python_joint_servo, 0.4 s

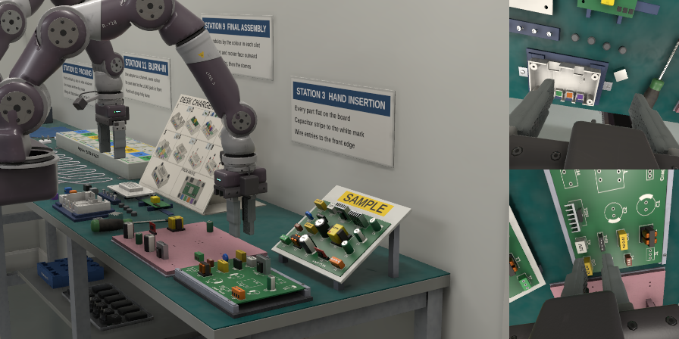R joints 21 34 28 89 0 29 69, 444 -340 91, 1 -1 -100, -100 0 -1, 21. L joints 16 28 12 110 0 30 -16, 418 290 155, 0 0 -100, 0 -100 0, 94. Torso joints 764. Base. Camera -356 -1762 555, 49 84 -21, 86 -51 -1
right.servo_j([0.374, 0.590, 0.485, 1.545, -0.005, 0.512, 1.198])
right.gripper.move(0.021)
left.servo_j([0.277, 0.494, 0.204, 1.914, -0.001, 0.530, -0.277])
left.gripper.move(0.094)
torso.move(0.764)
base.move(0.000, 0.000, 0.000)

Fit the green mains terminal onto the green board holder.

right.servo_j([0.162, 0.466, 0.580, 1.724, 0.000, 0.369, 1.406])
left.servo_j([0.277, 0.494, 0.204, 1.913, 0.000, 0.530, -0.278])
